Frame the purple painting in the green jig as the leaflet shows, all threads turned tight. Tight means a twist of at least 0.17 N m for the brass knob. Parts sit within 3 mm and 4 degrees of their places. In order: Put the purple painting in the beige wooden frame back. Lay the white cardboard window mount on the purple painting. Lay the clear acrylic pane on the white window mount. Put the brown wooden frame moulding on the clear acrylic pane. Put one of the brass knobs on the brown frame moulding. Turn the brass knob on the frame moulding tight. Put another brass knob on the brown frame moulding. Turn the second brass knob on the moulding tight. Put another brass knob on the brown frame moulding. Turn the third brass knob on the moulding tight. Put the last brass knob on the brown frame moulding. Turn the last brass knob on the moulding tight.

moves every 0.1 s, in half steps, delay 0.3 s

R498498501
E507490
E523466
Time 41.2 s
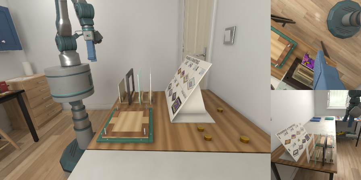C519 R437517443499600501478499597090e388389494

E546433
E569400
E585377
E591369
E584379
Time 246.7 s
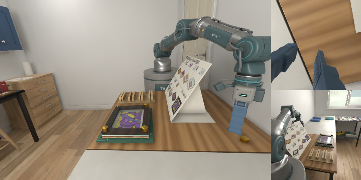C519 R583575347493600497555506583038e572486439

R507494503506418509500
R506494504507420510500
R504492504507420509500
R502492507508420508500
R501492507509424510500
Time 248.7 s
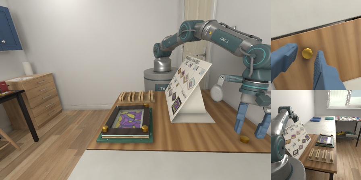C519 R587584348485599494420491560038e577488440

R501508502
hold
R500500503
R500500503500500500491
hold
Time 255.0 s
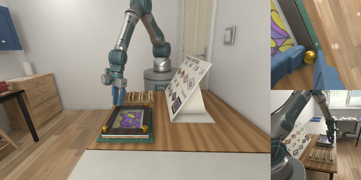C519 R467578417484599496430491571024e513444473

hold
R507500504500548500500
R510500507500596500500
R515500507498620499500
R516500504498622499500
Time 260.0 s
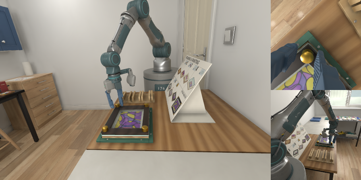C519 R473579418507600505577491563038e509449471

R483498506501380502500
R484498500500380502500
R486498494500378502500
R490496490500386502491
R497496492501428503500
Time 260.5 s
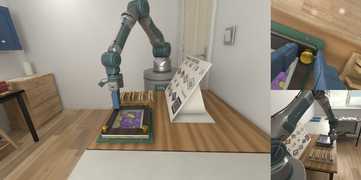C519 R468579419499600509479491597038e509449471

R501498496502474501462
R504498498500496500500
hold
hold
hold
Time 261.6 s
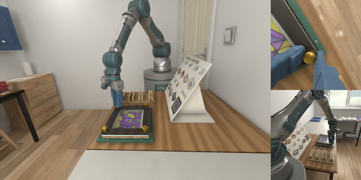C519 R468579418496600508459491591024e510449470

R514496498498620500500
R513496495498620498500
R512496492497620499500
R508496491499620498500
R508496491498620499500
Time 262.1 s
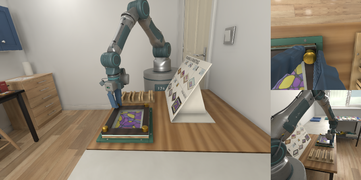C519 R471579417505600507561491578024e508450470

R504498488498620499500
R503496490498620499500
R498496490498620500500
R496496491498620498500
R494496492497620499500
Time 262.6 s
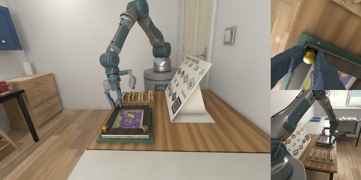C519 R473579414508600499598491482024e508449471

R494496495499620498500
R491498498499620499500
R489498499498620499500
R489498501498618499500
R490498503498620500500
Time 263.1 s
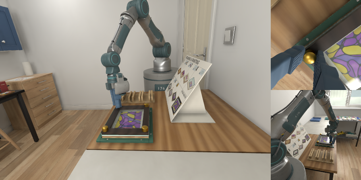C519 R470579412503600492529492405024e508448472

R491498507498620500500
R493498509498620501500
R495498510498620501500
R497498511500620500500
R500498512500620500500
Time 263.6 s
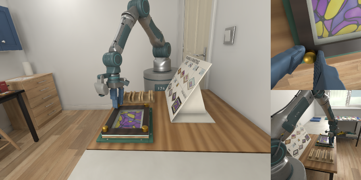C519 R467579413495600494429492430024e509447472

R500496511500604500514
R498496502500524500500
R496494490500436502500
R498494486500388502500
R506494485500378502500
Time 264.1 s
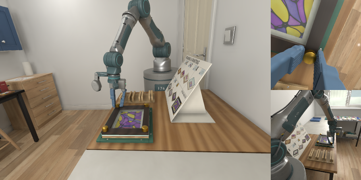C519 R466579415492600500400492504037e510448471

R511496487500380500500
R517496489500380500500
R517498492500380500500
R520498495500380500500
R521498499500380500500
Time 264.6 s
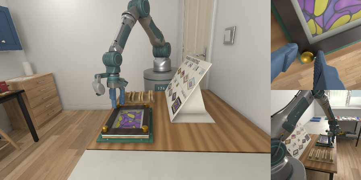C519 R467579411496600493447491416038e509448472

R521496506500380500500
R519496510500380500500
R517496512500380500500
R514498515500380500500
R511498518501380501500
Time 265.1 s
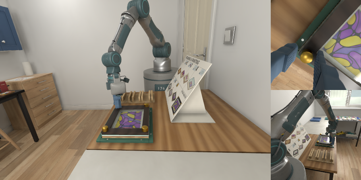C519 R472579411504600493550491414038e509448472

R506498520501380502500
R506498519502380499500
R501498520502380500500
R497498520502380502500
R493496519501380502500
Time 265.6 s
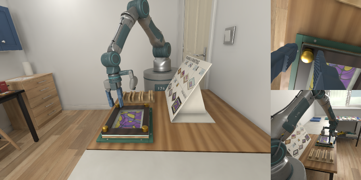C519 R474579415509600500599491505038e508449471

R490496515502380501500
R485496511502382501500
R483498508501382502500
R485498505501380502500
R486498501500380502500
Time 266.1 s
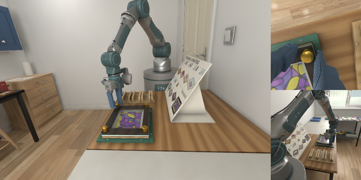C519 R471579419504600508542491590038e509449471

R486498494500380502500
R490498490500388500491
R497498492502430501500
R501498496500474503462
R504498498499496501500
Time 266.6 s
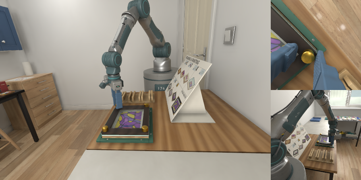C519 R467579418495600507441492580038e510449471

hold
hold
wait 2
R507496504500550500500
R511496505499598499500
R515494504498620499500
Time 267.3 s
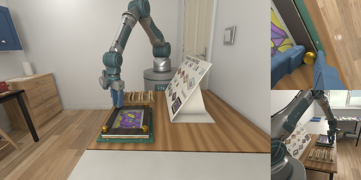C519 R467579417494600506431491572024e510449470

R516494503498620499500
R516496500498622500500
R516496498498622498500
R513496495500620498500
R512496492499620498500
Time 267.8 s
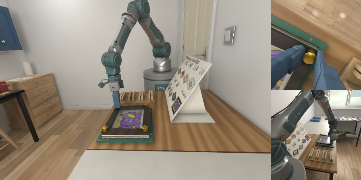C519 R470579418500600509511491599024e509450470

R510496490499620498500
R509496489498620499500
R504496488498618499500
R501496488498618500500
R498496488498620500500
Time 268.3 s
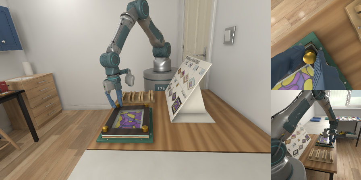C519 R472579416508600504593491535024e508450471

R496496491498620498500
R494496492497620499500
R493496493497620500500
R490496496497620500500
R489496499498620499500
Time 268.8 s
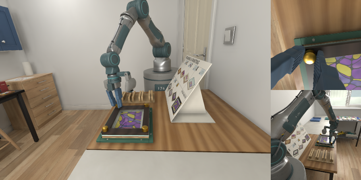C519 R472579413507600495574492434024e508449472

R489496501498620499500
R490496505498620500500
R491496507498618500500
R493496509498620501500
R495496510498620501500
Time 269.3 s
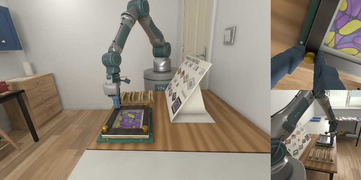C519 R469579412498600492476492403024e509448472

R496496513500620500500
R500496514500620500500
R502496513500604500514
R497494504500524500500
R496492492500436500500
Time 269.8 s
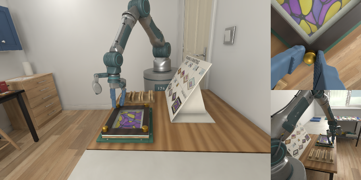C519 R466579414492600498403492476024e510448471

R498494486500388502500
R504496484500378502500
R514496486500380500500
R515496488500380500500
R517498492500380500500
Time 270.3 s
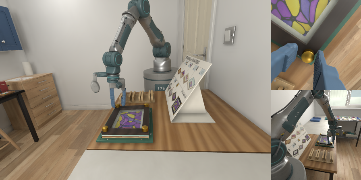C519 R465579413492600496411491455038e510448472

R518498496500380500500
R522496501500380500500
R521496506500380500500
R519498508500380500500
R517498512500380500500
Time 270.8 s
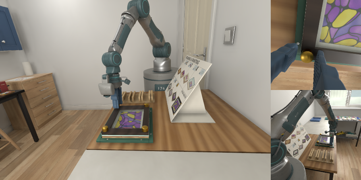C519 R469579410500600492499492400038e509448472

R514498515500380500500
R512496519500380500500
R508498519501380502500
R506498519503380501500
R501498520502380500500
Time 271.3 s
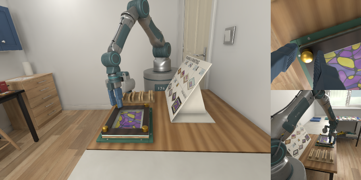C519 R473579413508600496588491453038e509448472

R495496520502380500500
R491496518501382502500
R490498515501382503500
R488498511500380500500
R486498508500380500500
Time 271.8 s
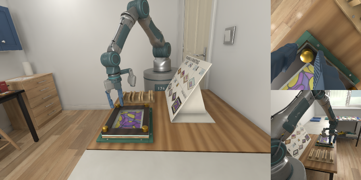C519 R473579417507600505582491556038e509449471

R482498504501380502500
R484498499500380502500
R486498494502380502500
R490496491502390502491
R497496492499430502500
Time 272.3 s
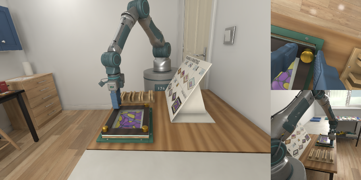C519 R469579419499600508489492599038e509449471

R502498497499474502462
R504498498499496501500
hold
hold
hold
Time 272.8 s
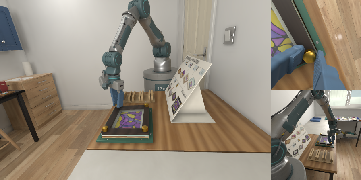C519 R467579417494600506432491572024e510449470

hold
R507498504499548499500
R511498505499598499500
R514498505498620499500
R516498503498620499500
R516498499498620498500
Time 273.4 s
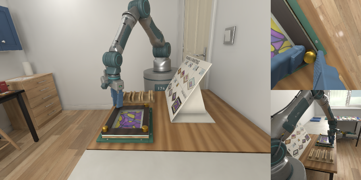C519 R468579418496600508459491591023e510449470

R516498498498622498500
R513498495498622498500
R512498492499620498500
R510498490499618498500
R509498489498620499500
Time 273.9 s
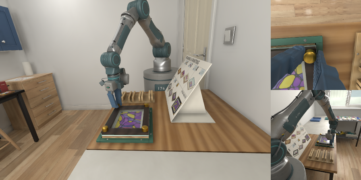C519 R471579417505600507562491578023e509450470

R505498489498620499500
R503498488498620499500
R500498490498618498500
R498498490498620498500
R494498492497620499500
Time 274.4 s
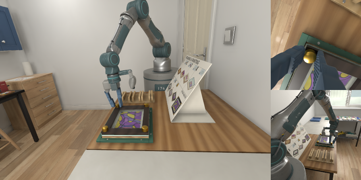C519 R472579414508600499598492482023e508449471

R493498493499620498500
R493498496499620499500
R492498498498620499500
R491498501498620499500
R492498503498620500500
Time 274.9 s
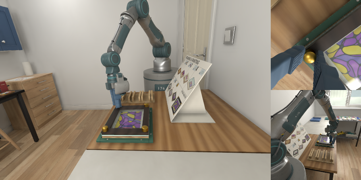C519 R470579412503600492529492405023e508448472

R491498505498618500500
R493498509498620501500
R495498510498620501500
R497498511500620500500
R500498512500620500500
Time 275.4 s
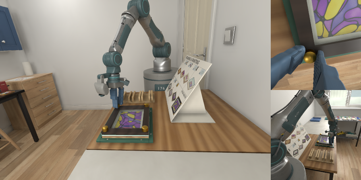C519 R467579413495600494429492430023e510447472

R500498511500604500514
R498498502500524500500
R494496490500438502500
R497498486500392502500
R504494484500384502500
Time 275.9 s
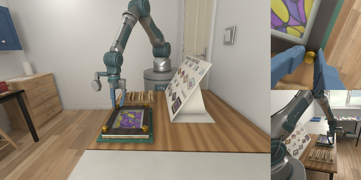C519 R466579415492600500400492504030e510448471

R513494488500384500500
R516496489500384500500
R515498493500384500500
R517498496500384500500
R519496499500384500500
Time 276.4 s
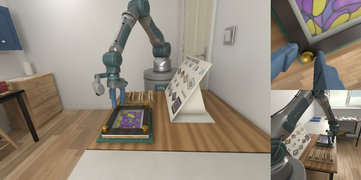C519 R467579411495600493444492418037e510448472

R521496502500384500500
R520498507500386500500
R518498511500386500496
R515498514500384500500
R513496515498384499500
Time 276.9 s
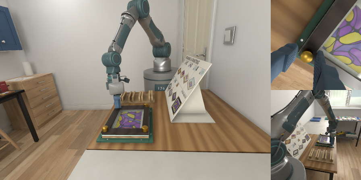C519 R472579411504600492543491410037e509448472

R510498518500384497500
R506498520501386497500
R502498520502386499500
R499498520502384500500
R495498520502384498500
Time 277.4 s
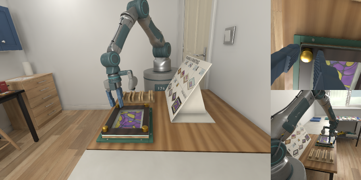C519 R474579414511599499599489492033e508449471

R492498516503386499500
R488498511503386499500
R486498506503392500495
R491498501503430501500
R497498499501474502466
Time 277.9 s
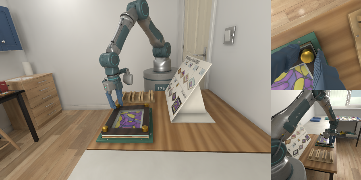C519 R472579418507599510556488582033e508451470

R501498497
hold
hold
hold
hold
R506496498499546498500
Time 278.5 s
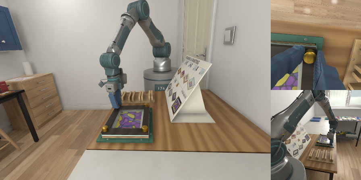C519 R471579418503599513529487595024e509452469

R509496495498590499500
R509496492498612501500
R509496492500614500500
R507496490499614499500
R505494489498612499500
R502494488498612499500
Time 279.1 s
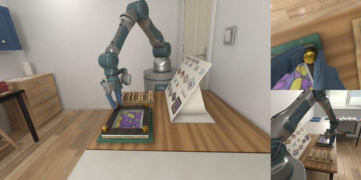C519 R472579417510599509578487561024e507452470

R500494488498612500500
R497494488498612500500
R496494491498612499500
R494494492499612498500
R492494493499612498500
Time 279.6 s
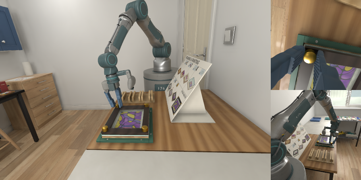C519 R472579414512599496593487465024e507449472

R491494495500612500500
R490494497499610502500
R492494500498600499500
R494494501498586500500
R496494502500568500500
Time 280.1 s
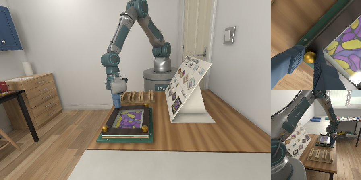C519 R470579412503599488519487403024e508447474

R498496502500554500500
R499494503500540500500
R498494501500528500500
R498494501500518500500
R501496502498512501500
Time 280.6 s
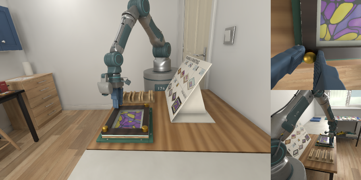C519 R468579412495599488456487411024e510446473

R501496502
hold
hold
R499496503500514500500
R498494504500526500500
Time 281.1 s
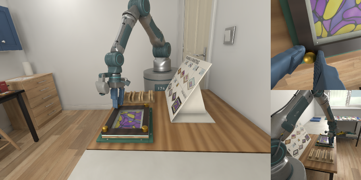C519 R468579412493599489445487417023e510446473

R500494503500528500500
R500494503500520500500
R500494503500514500500
R501494501500510500500
hold
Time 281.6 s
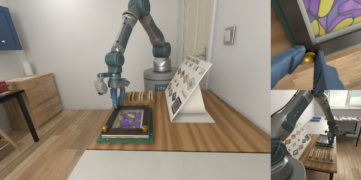C519 R467579412491599490433487427023e511446473

hold
R501494501500510500500
R500494503500520500500
R500494503500520500500
R500494503500516500500
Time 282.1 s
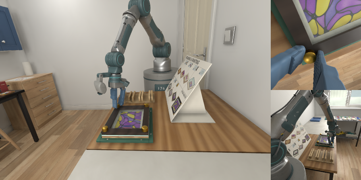C519 R467579412491599491429487431023e511446473

R502494504500510500500
R500494503500506500500
hold
hold
R502494504500514500500
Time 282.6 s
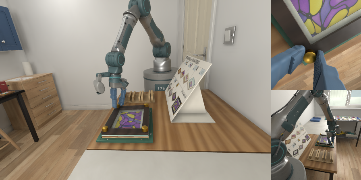C519 R467579413490599492421487440024e511446473

R501496506500526500500
R502496504500526500500
R502496504500518500500
R502496504500512500500
R501496503498508499500
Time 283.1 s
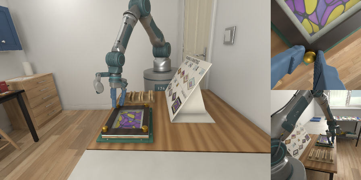C519 R466579413488599493414487451024e511446472

hold
R502496501500502500500
hold
hold
R503496504500526500500
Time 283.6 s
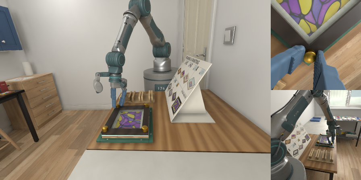C519 R466579413488599494411487456024e511446472

R501496507500548500500
R501496507500550500500
R502498507500542500500
R501498506500532500500
R501498506500522500500
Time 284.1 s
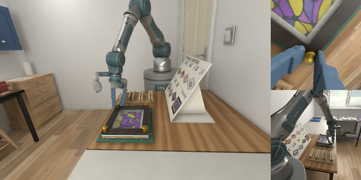C519 R466579414487599497403487479023e512447472

R502498504500514500500
R502498504500508500500
hold
R502498502500502500500
hold
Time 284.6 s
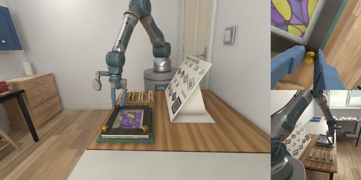C519 R466579415487599500401487497023e512447471

hold
R498498496500458500510
R494498490500414500500
R498498488500392502500
R504498489499390502500
R513498489499390502500
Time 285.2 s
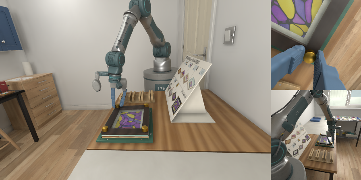C519 R466579413488599496405488470025e511447472

R516496490500392500500
R518498496500392500500
R517498503500398500495
R512498507500434500500
R507498507500474500467
